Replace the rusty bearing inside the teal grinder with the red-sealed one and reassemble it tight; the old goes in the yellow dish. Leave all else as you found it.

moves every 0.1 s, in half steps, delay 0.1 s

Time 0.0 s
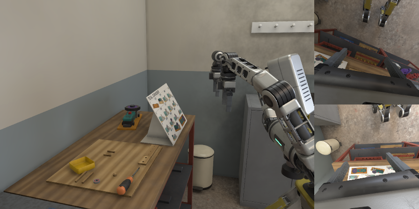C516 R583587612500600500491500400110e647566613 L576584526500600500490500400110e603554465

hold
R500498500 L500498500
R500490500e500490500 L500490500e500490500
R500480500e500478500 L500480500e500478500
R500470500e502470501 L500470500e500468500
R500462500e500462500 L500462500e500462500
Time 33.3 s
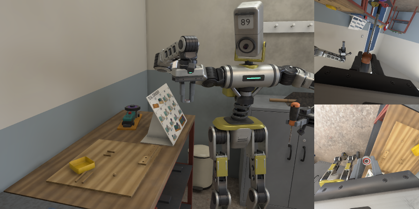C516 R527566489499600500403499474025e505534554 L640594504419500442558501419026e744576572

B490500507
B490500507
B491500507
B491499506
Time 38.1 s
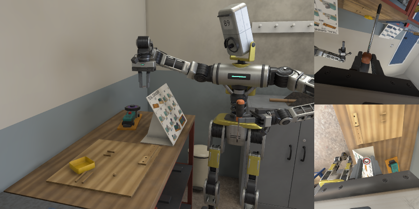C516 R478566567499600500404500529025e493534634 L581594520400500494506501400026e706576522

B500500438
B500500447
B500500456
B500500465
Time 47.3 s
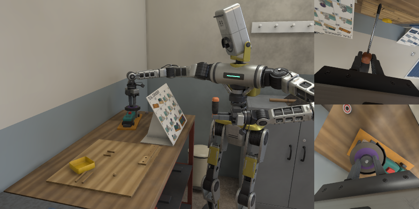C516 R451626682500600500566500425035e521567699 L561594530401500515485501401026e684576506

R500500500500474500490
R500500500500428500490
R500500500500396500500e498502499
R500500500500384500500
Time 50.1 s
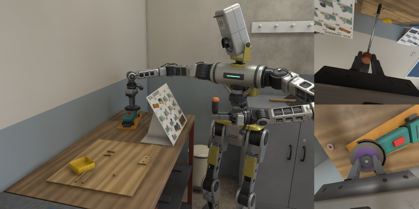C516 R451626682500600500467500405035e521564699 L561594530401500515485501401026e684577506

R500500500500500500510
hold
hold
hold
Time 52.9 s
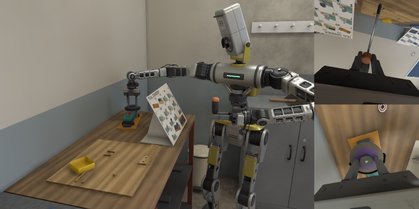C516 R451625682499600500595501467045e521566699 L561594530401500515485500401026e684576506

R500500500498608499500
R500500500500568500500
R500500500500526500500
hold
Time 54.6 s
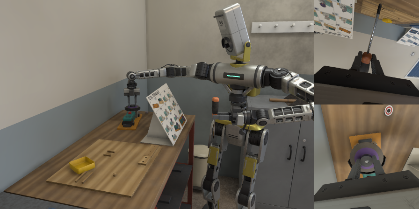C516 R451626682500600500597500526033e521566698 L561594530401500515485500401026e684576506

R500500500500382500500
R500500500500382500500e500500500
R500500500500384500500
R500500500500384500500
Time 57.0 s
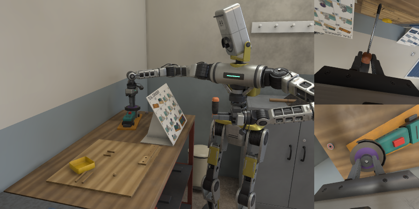C516 R451625682500600500468500405045e521565699 L561594530401500515485501401026e684576506

hold
R500500500500526500500
R500500500500572500500
R500500500500606500500
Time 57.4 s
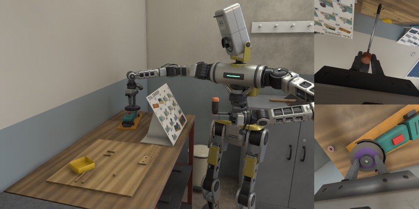C516 R451625682500600500446500416045e521565699 L561594530401500515485501401026e684576506

R500500500500616500500e498502499
R500500500500616500500
R500500500500616500500
R500500500500618500500e498504499
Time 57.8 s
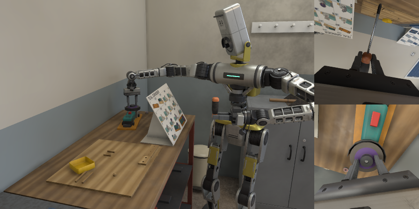C516 R451625682500600500401500486045e521564698 L561594530401500515485501401026e684576506

R498498499500618500500
R500500500500618500500
R501500498500616500500e500502500
R501500498500616500500
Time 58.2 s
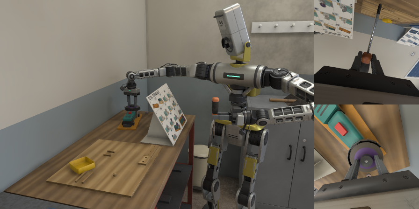C516 R451625682500600500426500567045e521565698 L561594530401500515485501401026e684577506

R500500500500616500500e500504500
R499500502502618501500
R500500500502618501500e500504500
R500500500500616500500
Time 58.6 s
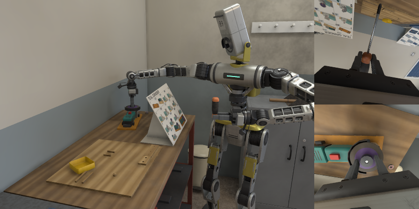C516 R451625682500600500504500600045e521565698 L561594530401500515485500401026e684577506

R500500500500616500500
R500500500500618500500e500502500
R500500500500618500500
R502500501500616500500e500506500
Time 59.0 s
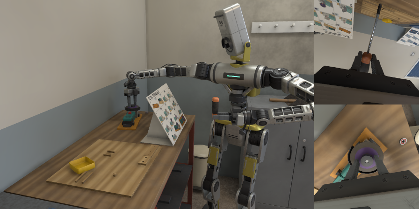C516 R451625682500600500572500569045e521565698 L561594530401500515485501401026e684577506

R500500500500616500500
R500500500500616500500
R500500500500618500500e500504500
R500500500500618500500
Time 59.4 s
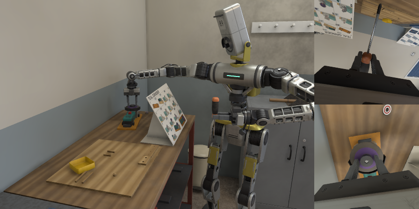C516 R451625682500600500598500479045e521566698 L561594530401500515485501401026e684577506

R500500500500616500500
R500500500500590500500e498504499
R500500500500544500500
R500500500500512500500
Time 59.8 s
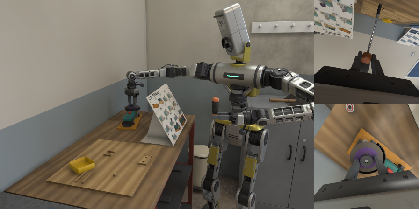C516 R451625682500600500567500425045e521567698 L561594530401500515485500401026e684576506

hold
hold
R500500500500500500460
R500500500500500500460
R500500500500500500460
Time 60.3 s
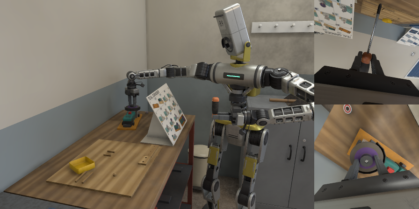C516 R451625682500600500566500425035e521567698 L561594530401500515485501401026e684576506

R500500500500500500490
R500500500500474500490
R500500500500428500490
R502500501500396500500e502500501
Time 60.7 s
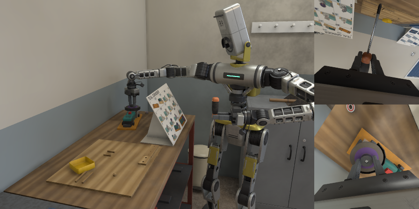C516 R451625682500600500582500443035e521566698 L561594530401500515485501401026e684576506

R500500500500384500500
R500500500501382498500
R500500500500382500500e500498500
R500500500500384500500
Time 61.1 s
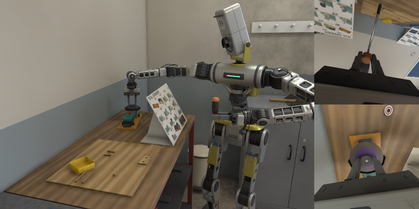C516 R451625682500600500597500526035e521566699 L561594530401500515485501401026e684577506

R500500500500384500500e498504499
R500500500500382500500
R500500500500382500500
R500500500500382500500e500498500
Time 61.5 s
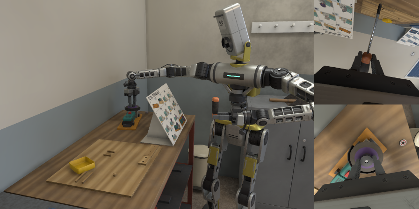C516 R451625682500600500543500590035e521565699 L561594530401500515485500401026e684576506

R500500500500382500500
R500500500500384500500e500500500
R500500500500384500500
R500500500500382500500e500500500
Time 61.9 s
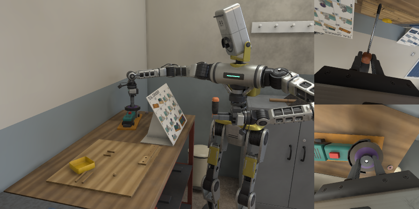C516 R451625682500600500458500591035e521565699 L561594530401500515485501401026e684577506

R498500499500382500500
R498500499500382500500e497502498
R500500500500382500500
R500500500500384500500
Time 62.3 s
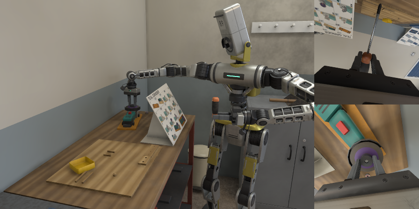C516 R451625682500600500407500536035e521565699 L561594530401500515485500401026e684577506

R500500500500384500500e500500500
R501500498500382500500
R501500498500382500500
R501500498500382500500e500502500
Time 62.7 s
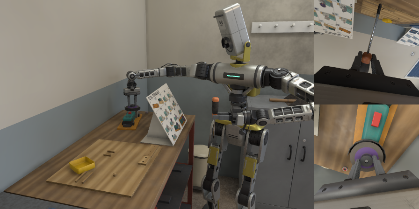C516 R451625682500600500412500452035e521565699 L561594530401500515485500401026e684577506

R501500498500382500500
R501500498500410500500
R501500498501456498500
hold
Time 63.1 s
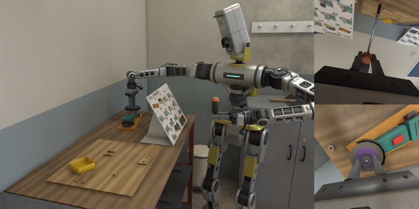C516 R451625682500600500467500406035e521564699 L561594530401500515485500401026e684577506

hold
R501500498500500500510
hold
hold
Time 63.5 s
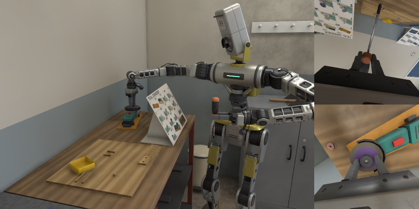C516 R451625682500600500468500405045e521564699 L561594530401500515485501401026e684577506

hold
R501502503500508500500
R501500503500548500500e500504500
R500500500500592500500
R500500500500614500500e498504499
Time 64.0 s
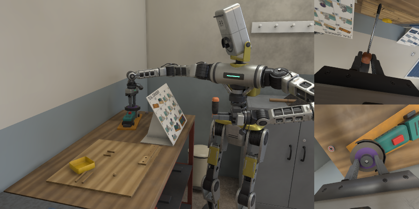C516 R451625682500600500446500416045e521565699 L561594530401500515485501401026e684576506

R500500500500618500500
R500500500500618500500
R500500500500616500500e498502499
R500500500500616500500
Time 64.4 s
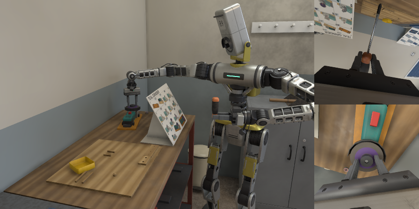C516 R451625682500600500403500477045e521564698 L561594530401500515485501401026e684577506

R500500500500616500500
R500500500500616500500e498504499
R500500500500618500500
R500500500502618501500
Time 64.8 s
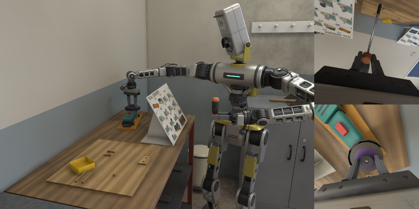C516 R451625682501600500419500559045e521565698 L561594530401500515485500401026e684576506

R500500500502616501500e500504500
R501500498500616500500
R500500500500618500500
R499500502500618500500e498504499
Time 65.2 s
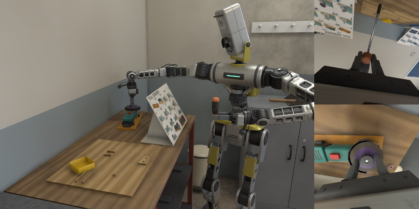C516 R451625682500600500493500600045e521565698 L561594530401500515485501401026e684576506

R500500500500616500500
R500500500502616501500
R500500500502618501500e500502500
R500500500500618500500
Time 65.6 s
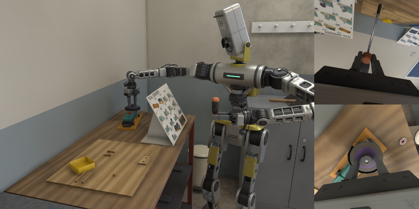C516 R451625682500600500579500561045e521566698 L561594530401500515485501401026e684576506

R500500500500616500500
R500500500500616500500e498504499
R500500500500618500500
R500500500500618500500
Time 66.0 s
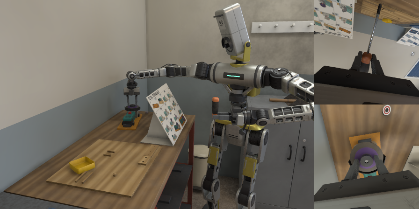C516 R451625682500600500599500489045e521566698 L561594530401500515485501401026e684577506

R500500500500608500500e498504499
R500500500500568500500
R500500500500526500500
hold
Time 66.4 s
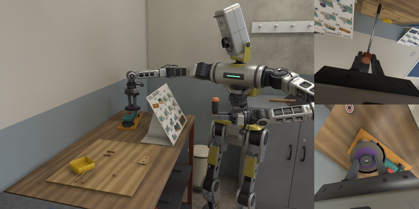C516 R451625682500600500566500425045e521567698 L561594530401500515485501401026e684577506

hold
R500500500500498500460
R500500500500498500460
R500500500500500500460
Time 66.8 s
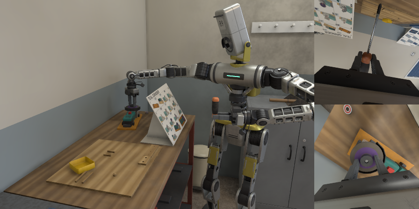C516 R451625682500600500566500425035e521567698 L561594530401500515485501401026e684577506

hold
R500500500500492500500
R502500501500452500500
R502500501500408500500
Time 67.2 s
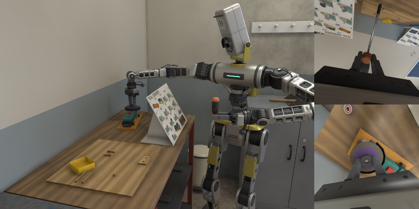C516 R451625682500600500567500426035e521566698 L561594530401500515485501401026e684577506

R502500501500386500500e502502501
R500500500500382500500
R500500500500384500500
R500500500500384500500e500500500
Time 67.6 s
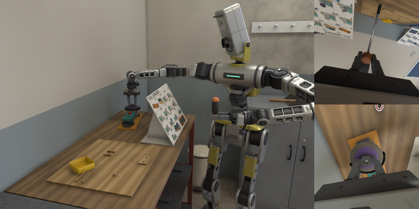C516 R451625682500600500600500504035e521566699 L561594530401500515485501401026e684577506

R500500500500382500500
R500500500500382500500
R500500500500382500500e500500500
R500500500500382500500
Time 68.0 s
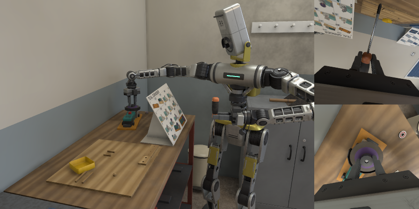C516 R451625682500600500561500579035e521566699 L561594530401500515485500401026e684577506

R500500500500384500500
R500500500500384500500e498504499
R500500500500382500500
R500500500500382500500
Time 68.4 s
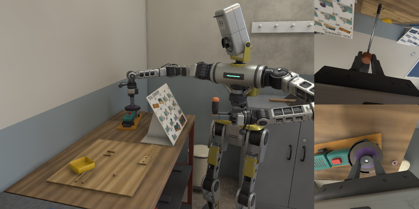C516 R451625682500600500490500599035e521566699 L561594530401500515485501401026e684577506

R500500500500382500500
R500500500500382500500e498504499
R500500500500384500500
R500500500500384500500
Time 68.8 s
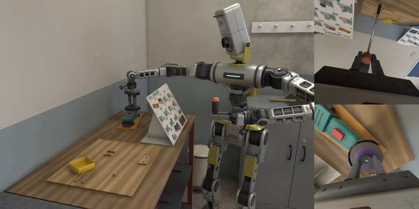C516 R451625682500600500411500546035e521565699 L561594530401500515485501401026e684577506

R501500498500382500500e500498500
R501500498500382500500
R501500498500382500500
R501500498500382500500e500500500
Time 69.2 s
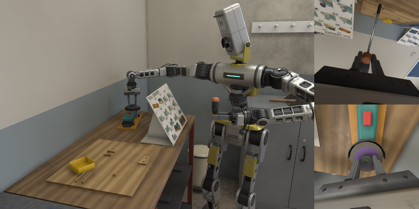C516 R451625682500600500404500472035e521565699 L561594530401500515485501401026e684577506

R501500498500384500500
R501500498500392500500
R501500498500430500500e498504499
hold
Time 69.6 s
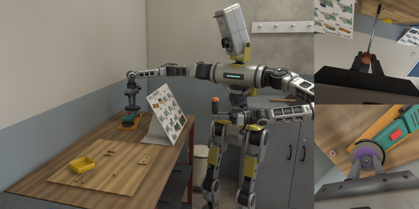C516 R451625682500600500457500410035e521564699 L561594530401500515485501401026e684577506

R501500498500496500500
hold
R501500498500500500510
hold
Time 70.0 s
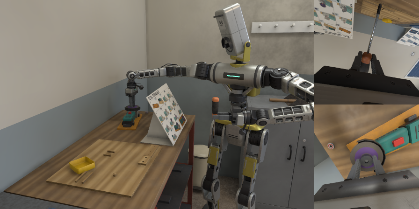C516 R451625682500600500468500405035e521565699 L561594530401500515485500401026e684577506

hold
R501500503
R501500503500508500500
R500500500500548500500
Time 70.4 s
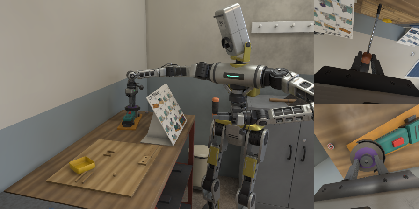C516 R451625682500600500466500406045e521565699 L561594530401500515485501401026e684577506

R500500500500592500500
R500500500500614500500e498504499
R500500500500618500500
R500500500500618500500
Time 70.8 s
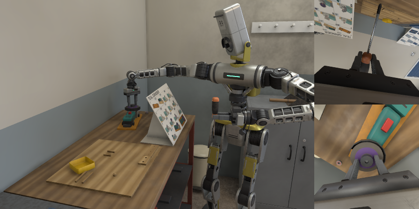C516 R451625682500600500410500456045e521565699 L561594530401500515485501401026e684577506

R500500500500616500500e498502499
R500500500500616500500
R500500500500616500500
R500500500500618500500e500502500
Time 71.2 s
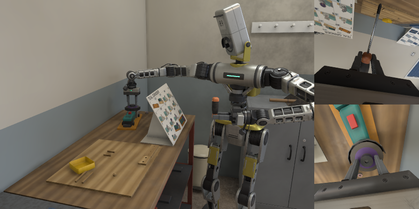C516 R451625682501600500408500540045e521565699 L561594530401500515485500401026e684577506

R498500499500618500500
R500500500500616500500
R500500500502616501500e500504500
R500500500502618501500
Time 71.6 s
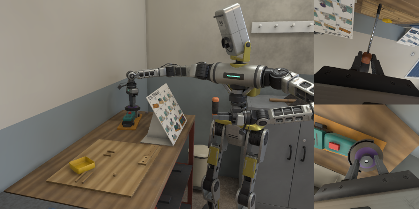C516 R451625682500600500472500596045e521565699 L561594530401500515485500401026e684577506

R500500500500618500500
R500500500500616500500e500502500
R500500500500616500500
R500500500500616500500e504506501
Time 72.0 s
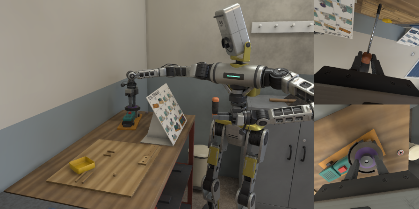C516 R451625682500600500555500583045e521565699 L561594530401500515485501401026e684577506

R500500500500618500500
R500500500500618500500
R500500500500616500500e500504500
R500500500500616500500
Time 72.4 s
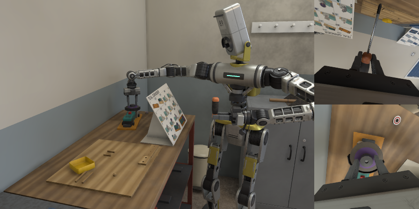C516 R451625682500600500599500511045e521566699 L561594530401500515485501401026e684577506

R500500500500618500500
R500500500500618500500e498504499
R500500500500608500500
R500500500500568500500
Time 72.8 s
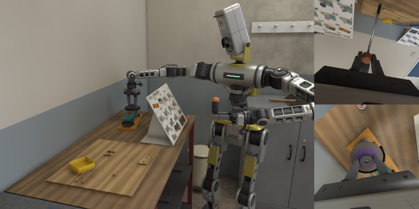C516 R451625682500600500574500433045e521567699 L561594530401500515485501401026e684577506

R502500501500526500500
hold
R500500500
R500500500500498500460
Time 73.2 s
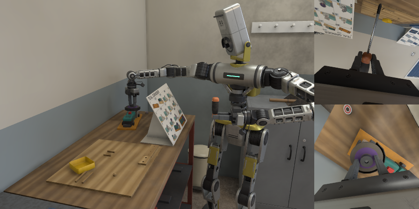C516 R451625682500600500566500425045e521566699 L561594530401500515485500401026e684577506

R500500500500498500460
R500500500500500500467
hold
R500500500500492500500
R500500500500454500500
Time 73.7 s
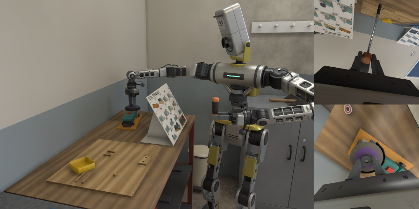C516 R451625682500600500566500425033e521566699 L561594530401500515485501401026e684577506

R500500500500412500500e498504499
R500500500501392498500
R500500500500390500500
R500500500500390500500e500498500
